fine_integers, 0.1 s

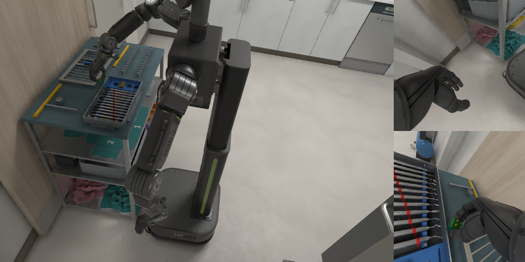R 535 -187 927, -9 -2 -100, 68 73 -8, 19, tips 12 21 104, 20 52 106, 5 53 105, -9 34 48, -18 35 43. L 140 380 596, -26 0 -97, -97 0 26, 30, tips 13 -18 105, 18 -61 105, 3 -60 105, -10 -61 102, -23 -62 92. Base. Camera -16 910 1807, 1 -70 -72, -98 -13 11
53542,-18727,92727,-11286,-28488,811,1892,1219,2146,10443,2024,5247,10603,519,5348,10499,-865,3428,4820,-1824,3491,4333,14049,38049,59569,20836,-20826,-2712,3005,1258,-1790,10464,1767,-6081,10506,343,-6028,10528,-1043,-6127,10225,-2322,-6244,9191,0,0,0

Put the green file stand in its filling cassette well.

50611,-21988,92805,-5225,-29871,1216,427,1431,4005,9922,1845,4175,10267,435,4579,10195,-862,3527,4721,-1777,3418,4379,14050,38027,59594,20834,-20823,-2706,2985,1265,-1763,10405,1762,-6011,10523,344,-6023,10531,-1045,-6118,10226,-2316,-6230,9191,-16,1,0
